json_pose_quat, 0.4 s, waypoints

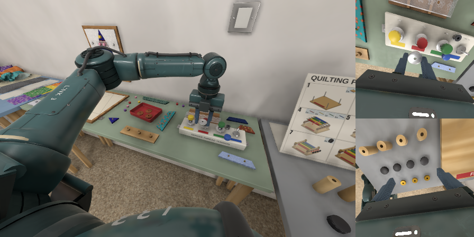R 314 -475 141, 0 0 -100, 0 -100 0, 110. L 476 63 99, 0 0 -100, 1 -100 0, 35. Base. Head 21 40. Camera 109 30 406, 72 27 -64, 35 -94 0
{"right": {"position": [0.314, -0.475, 0.141], "rotation": [0.001, 1.000, 0.000, 0.000], "gripper": 0.110}, "left": {"position": [0.476, 0.063, 0.099], "rotation": [0.001, -1.000, -0.006, 0.001], "gripper": 0.035}, "base": [0.000, 0.000, 0.000], "head": [0.359, 0.690]}

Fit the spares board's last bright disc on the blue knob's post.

{"left": {"position": [0.505, -0.056, 0.101], "rotation": [0.000, -1.000, -0.006, -0.002], "gripper": 0.025}}
